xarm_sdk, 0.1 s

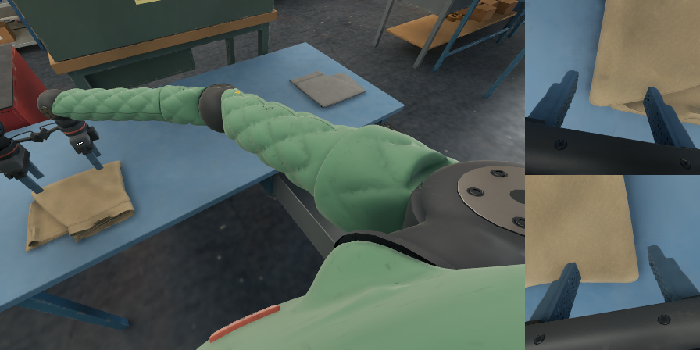R 908 138 867, -15 1 -99, 99 -2 -15, 71. L 915 320 862, -14 0 -99, -99 1 14, 69. Base. Head -33 52. Camera 132 -35 1512, 51 -34 -79, -54 -84 1
right.set_servo_cartesian([908.2, 137.6, 867.2, -171.5, -0.2, 88.5])
right.set_gripper_position(547)
left.set_servo_cartesian([914.7, 319.9, 862.4, 171.9, -0.2, -90.6])
left.set_gripper_position(533)
base.move(0.0, 0.0, 0.0)
head.move(-32.9, 52.0)

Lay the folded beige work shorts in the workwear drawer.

right.set_servo_cartesian([914.3, 142.3, 862.8, -172.1, -0.2, 88.9])
left.set_servo_cartesian([915.1, 318.7, 860.7, 172.0, -0.1, -90.6])
base.move(0.0, 0.1, 0.0)
